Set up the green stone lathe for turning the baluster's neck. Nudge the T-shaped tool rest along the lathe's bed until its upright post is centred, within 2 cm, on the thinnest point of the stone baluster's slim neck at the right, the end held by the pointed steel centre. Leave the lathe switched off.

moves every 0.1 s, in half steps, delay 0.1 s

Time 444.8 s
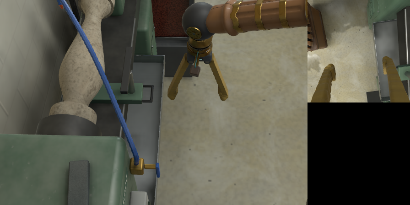C556 R516773439500600500400500507140

hold
R497502504498504502500
R494506507495508505500
R487514514492516511500
R481518521487524514500
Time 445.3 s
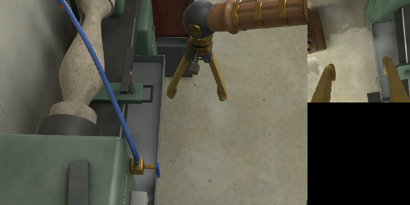C556 R515775440497600498401498511140

R478522528484530517500
R475522530484530517500
R475522530486530518500
R474522527486532518500
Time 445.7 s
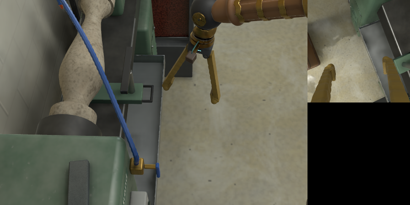C556 R510780446484598488406489534140

R473522529486532518500
R473524529486532518500
R475524532486532518500
R473524531486532516500
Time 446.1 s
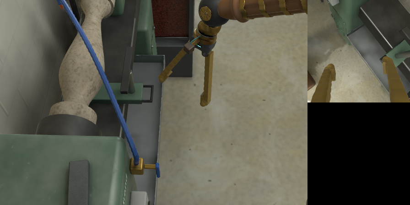C556 R504785453469594483419484557140

R475524532486534516500
R475524532486534516500
R473524533487534514500
R473526533487534512500
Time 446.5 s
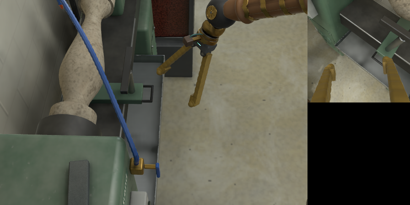C556 R498790460455588483438484577140

R473526531487534512500
R473526533489534512500
R473526533489536512500
R473526533490536510500
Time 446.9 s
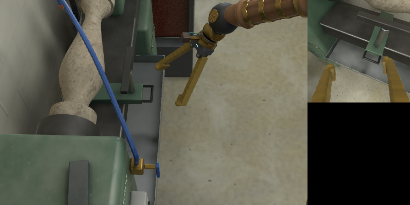C556 R492796467445582487461488591140

R473528531490536510500
R472528525490536508500
R473526521490536508500
R474524515490534508500
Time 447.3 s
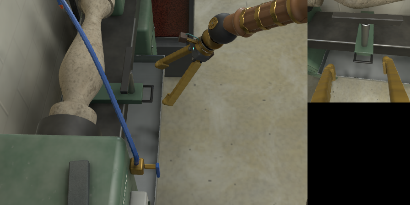C556 R486803473437578497488495599140

R481520510493528505500
R489514506497518504500
R493506503500510502500
hold
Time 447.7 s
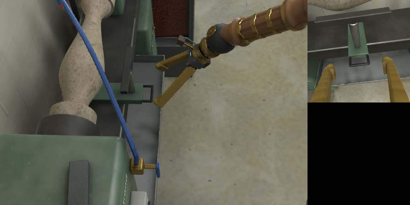C556 R482807475435576504506500600140

hold
R498502500500500500480
R484518501
R467536503500500500465
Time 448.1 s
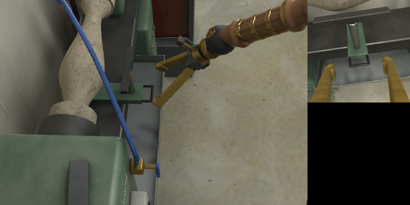C556 R482807476435576505507500600140

R458546503
R458548503500500502462
R465540503
R473530502
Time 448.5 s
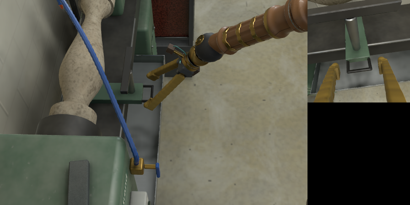C556 R473818476435576504507500600110

R485514501
R496506501
hold
R500498500500498500483
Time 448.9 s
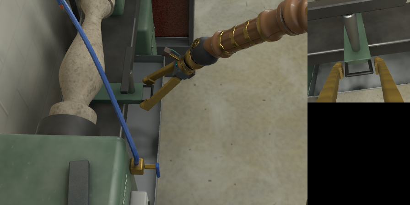C556 R470821477435575505507500600094

hold
hold
hold
hold
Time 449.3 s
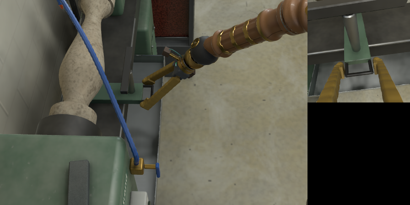C556 R470821476435576504506500600083

hold
hold
R500500500500502500494
hold
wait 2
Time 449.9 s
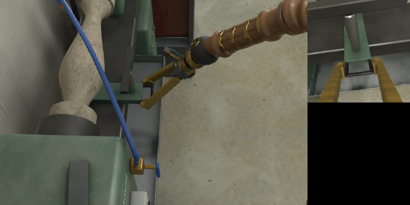C556 R470821476435576504506500600082

hold
hold
hold
R501500515
R501500533
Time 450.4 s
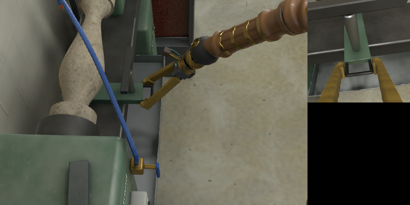C556 R470821476435576504507500600082

R503500562
R505500585
R505500601
R506500606
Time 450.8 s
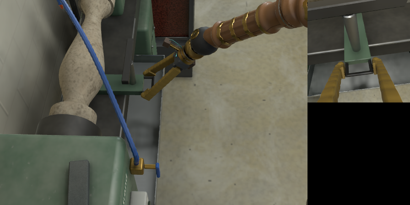C556 R471821489435576504507501600082

R506500608
R506500608
R506500606
R505500601
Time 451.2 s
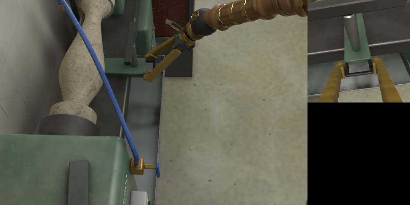C556 R473821511435576503506501600082

R503500591
R502500576
R501500555
R500500537
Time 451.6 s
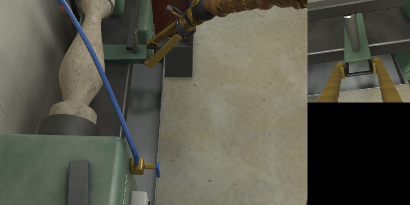C556 R474821527435576503506501600082

R500500520
hold
R499502506502500500500
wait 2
R500500500500500500500
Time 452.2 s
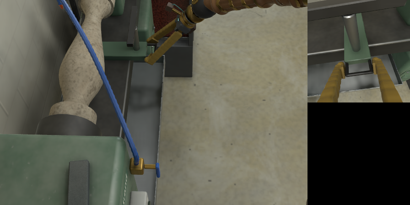C556 R474820530435576504507501600082

hold
hold
hold
R500500500500500500519
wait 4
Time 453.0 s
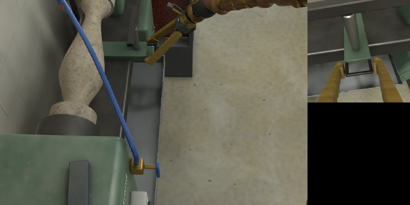C556 R474821530435576504507501600090

hold
R500498500500500500539
R510488502502500500500
R522474503
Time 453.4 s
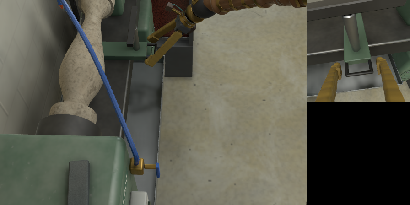C556 R474820530435576504507501600109

R538452502
R556432497
R568422496
R568422496
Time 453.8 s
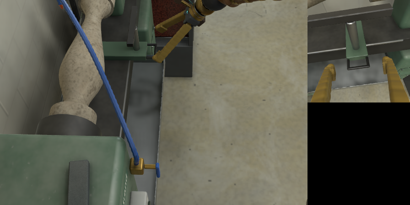C556 R484808530434575505507500600140

R554438495
R537456498
R521478498
hold
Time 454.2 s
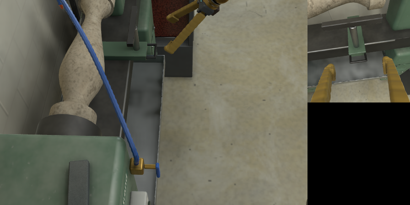C556 R495796529434575505507500600140

R500500500
hold
hold
hold
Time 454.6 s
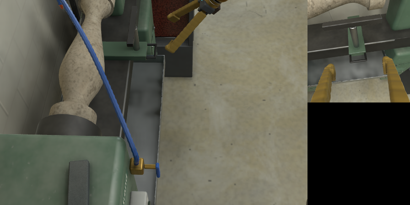C556 R495796529435576504507500600140

hold
hold
hold
hold
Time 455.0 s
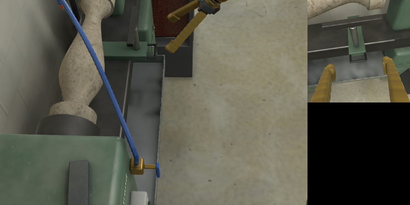C556 R495796529435576504507500600140

hold
hold
hold
hold
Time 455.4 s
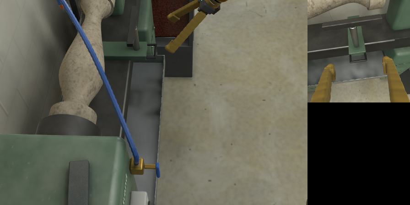C556 R495796529435576504507500600140

done
